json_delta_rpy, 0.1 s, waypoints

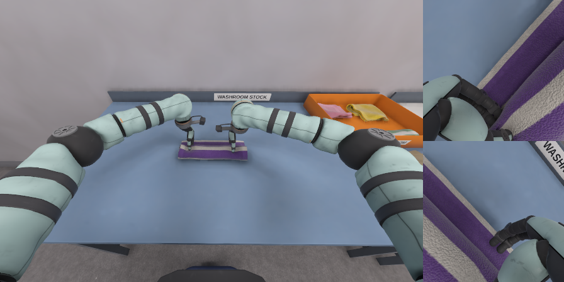R 599 -90 841, -28 0 -96, 96 -2 -28, 62, tips 13 1 104, 18 75 105, 3 76 105. L 600 93 830, -53 1 -85, -85 2 53, 13, tips 13 -25 104, 17 -51 106, 3 -50 106. Base. Head 0 34. Camera 192 0 1296, 69 0 -72, 0 -100 0

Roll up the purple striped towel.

{"right": {"position": {"x": -1.9, "y": 0.1, "z": 9.3}, "rotation": {"roll": 0.1, "pitch": -7.0, "yaw": 0.0}, "grip": 0.75, "thumb": {"thumb_x": -0.3, "thumb_y": 2.0, "thumb_z": -0.2}, "index": {"index_x": -0.1, "index_y": -0.6, "index_z": 0.1}, "middle": {"middle_x": 0.0, "middle_y": 0.1, "middle_z": -0.1}}, "left": {"position": {"x": -0.6, "y": 0.4, "z": 0.1}, "grip": 0.14, "thumb": {"thumb_x": 0.0, "thumb_y": -1.9, "thumb_z": -0.4}, "index": {"index_x": 0.0, "index_y": 0.3, "index_z": -0.1}, "middle": {"middle_x": 0.1, "middle_y": -0.5, "middle_z": -0.7}}, "base": {"forward": 0.3, "left": 0.0, "turn_left": 0.0}, "head": {"pan": 0.0, "tilt": -0.1}}
